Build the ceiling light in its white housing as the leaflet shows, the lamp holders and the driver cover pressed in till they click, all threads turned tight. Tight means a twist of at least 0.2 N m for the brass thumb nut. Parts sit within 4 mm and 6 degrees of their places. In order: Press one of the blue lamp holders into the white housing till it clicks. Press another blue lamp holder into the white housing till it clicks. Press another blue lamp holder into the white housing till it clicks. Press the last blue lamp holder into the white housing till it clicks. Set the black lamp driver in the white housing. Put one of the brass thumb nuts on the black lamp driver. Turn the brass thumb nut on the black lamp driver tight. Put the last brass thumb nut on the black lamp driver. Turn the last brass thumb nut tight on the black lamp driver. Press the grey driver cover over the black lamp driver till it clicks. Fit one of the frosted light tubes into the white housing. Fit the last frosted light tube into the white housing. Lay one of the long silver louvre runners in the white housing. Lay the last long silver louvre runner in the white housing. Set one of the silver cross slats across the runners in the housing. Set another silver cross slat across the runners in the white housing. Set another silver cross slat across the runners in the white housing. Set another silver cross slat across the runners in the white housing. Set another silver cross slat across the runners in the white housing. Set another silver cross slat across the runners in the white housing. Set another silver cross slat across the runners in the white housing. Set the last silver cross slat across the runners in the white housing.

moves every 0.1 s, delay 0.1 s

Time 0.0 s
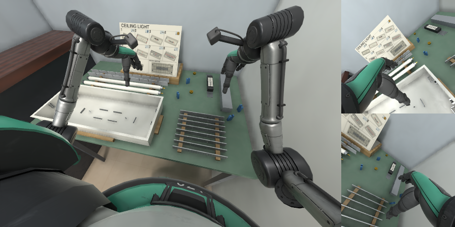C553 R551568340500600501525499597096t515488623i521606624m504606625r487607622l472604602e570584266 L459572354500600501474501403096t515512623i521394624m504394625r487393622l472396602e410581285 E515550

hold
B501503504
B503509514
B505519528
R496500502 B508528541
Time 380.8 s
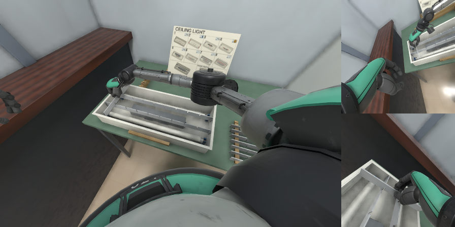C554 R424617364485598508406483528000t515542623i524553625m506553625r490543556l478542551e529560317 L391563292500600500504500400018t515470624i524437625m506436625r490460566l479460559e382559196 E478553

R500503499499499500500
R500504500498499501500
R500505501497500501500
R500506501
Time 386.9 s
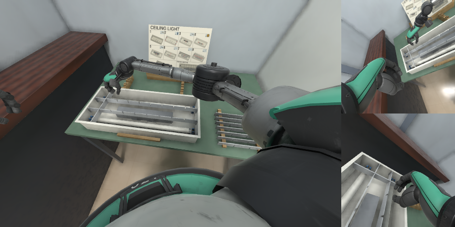C554 R424609364484599505406483529014t515532625i524562625m506561625r490540566l478539559e530556318 L391563292500600500504500400018t515470624i524437625m506436625r490460566l479460559e382559196 E478553

hold
hold
E508499
E526496
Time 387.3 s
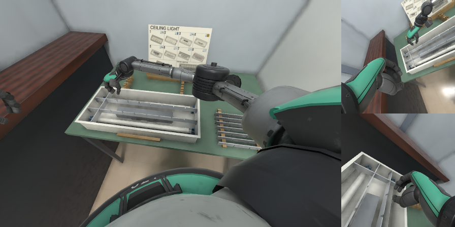C554 R425609365484599505406483529014t515532625i524562625m506561625r490540566l478539559e530556319 L391563292500600500503500400018t515470624i524437625m506436625r490460566l479460559e382559197 E478553

E542493
E543493
hold
hold
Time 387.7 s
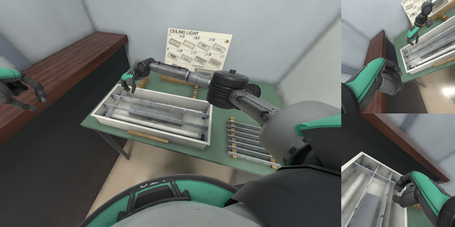C553 R447609375485599508412483543014t515532625i524562625m506561625r490540566l478539559e544557312 L403563308500600500487500401018t515470624i524437625m506436625r490460566l479460559e378559215 E487551

hold
hold
hold
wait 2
R508500500500501500500
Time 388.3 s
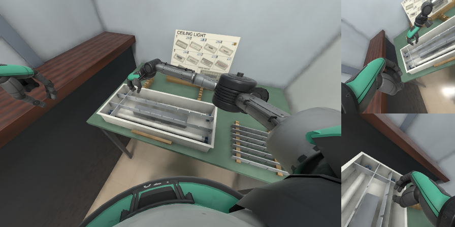C553 R450609376485599508412483545014t515532625i524562625m506561625r490540566l478539559e545557311 L404563310500600500486500401018t515470624i524437625m506436625r490460566l479460559e378559217 E488551

R518499500499503500500
R532499501499506499500
R544499500498508499500
R552500499498509499500
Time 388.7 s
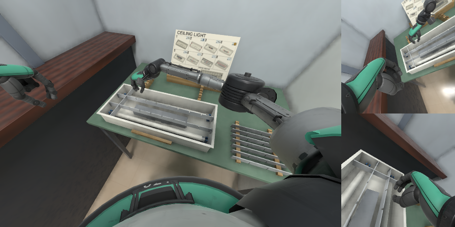C553 R459609376486599508415484550014t515532625i524562625m506561625r490540566l478539559e558557312 L404563310500600500486500401018t515470624i524437625m506436625r490460566l479460559e378559217 E488551

R555500498498509499500
R555500497498510499500e548495491
R555500496498511499500e547493488
R555501494498511499500
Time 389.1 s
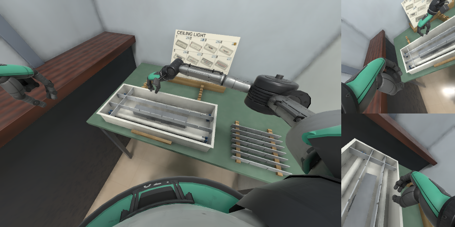C553 R482609375488599508423486562014t515532625i524562625m506561625r490540566l478539559e578556308 L404563310500600500486500401018t515470624i524437625m506436625r490460566l479460559e378559217 E488551

R556503492498511499500
R555503491499511499500
R555503491499511499500
R554503490499511499500
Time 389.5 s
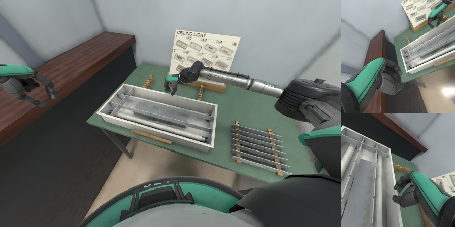C553 R505610372490599508434487574014t515532625i524562625m506561625r490540566l478539559e596554299 L404563310500600500486500401018t515470624i524437625m506436625r490460566l479460559e378559217 E488551

R554504488498512499500
R554504487498512499500
R554505487499512499500
R553506486499513499500
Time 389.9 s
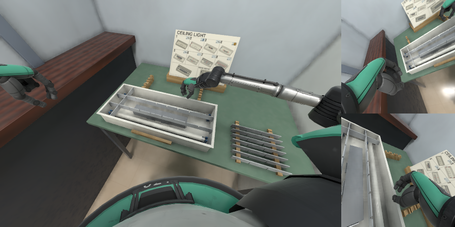C553 R528612367493599508448489585014t515532625i524562625m506561625r490540566l478539559e610550287 L404563310500600500486500401018t515470624i524437625m506436625r490460566l479460559e378559217 E488551

R553506485499513500500
R553506483499513500500
R553507482499513499500
R552507482499513499500
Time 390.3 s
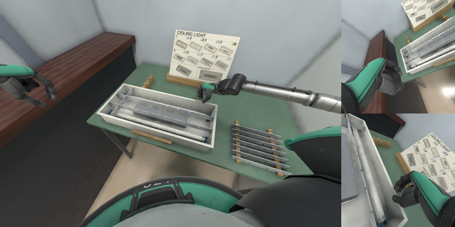C553 R550615361494599509465490593014t515532625i524562625m506561625r490540566l478539559e620543274 L404563310500600500486500401018t515470624i524437625m506436625r490460566l479460559e378559217 E488551

R551507481499513499500
R551508480499514499500
R551509479499514499500
R550509478499514500500
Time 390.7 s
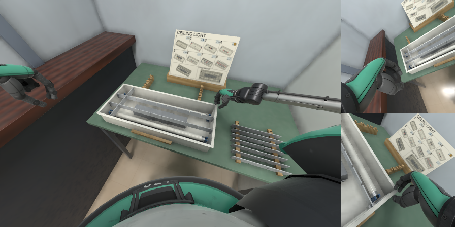C553 R572618353497600509484491598014t515532625i524562625m506561625r490540566l478539559e625534263 L404563310500600500486500401018t515470624i524437625m506436625r490460566l479460559e378559217 E488551

R549509478500514500500e506482476
R549509477500514499500e504486476
R549509476499514499500e503486477
R549511474499514499500
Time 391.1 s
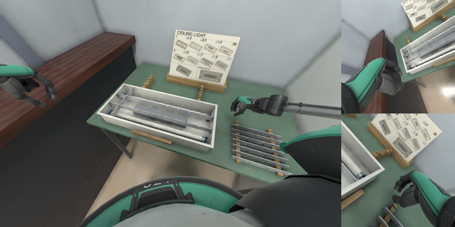C553 R593622344499600509504491600014t515532625i524562625m506561625r490540566l478539559e627527253 L404563310500600500486500401018t515470624i524437625m506436625r490460566l479460559e378559217 E488551

R548510474499514499500
R545511474499513499500
R541509476500512499500
R532507481500509499500
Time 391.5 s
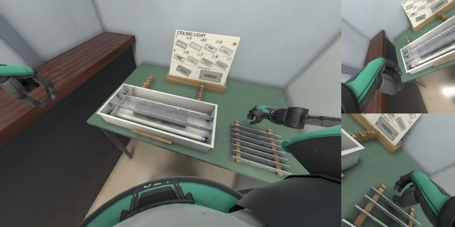C553 R613626333501600508523492597014t515532625i524562625m506561625r490540566l478539559e627523245 L404563310500600500486500401018t515470624i524437625m506436625r490460566l479460559e378559217 E488551

R520505487500506500500
R509503494
R503501499
hold
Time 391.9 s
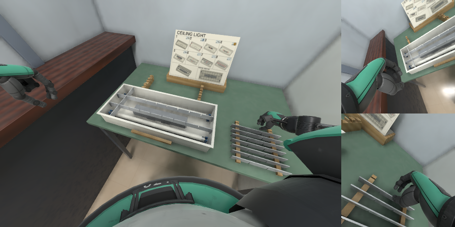C553 R620628329502600508530492595014t515532625i524562625m506561625r490540566l478539559e627523243 L404563310500600500486500401018t515470624i524437625m506436625r490460566l479460559e378559217 E488551

hold
hold
R500502500
R500506501
